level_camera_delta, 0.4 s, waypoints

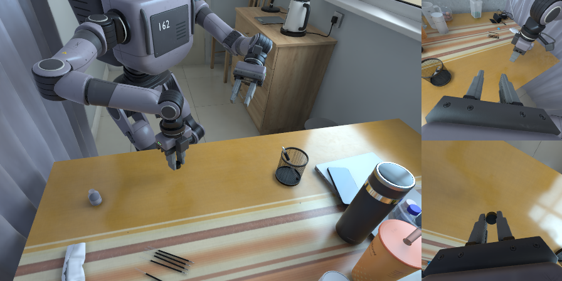R -90 557 526, 1 100 -1, 70 0 72, 24. L 104 420 670, -34 57 -75, -91 -1 41, 36. Camera 624, 2 66 75, 100 -3 0

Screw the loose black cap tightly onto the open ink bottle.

R439468472501509500476 L500500500
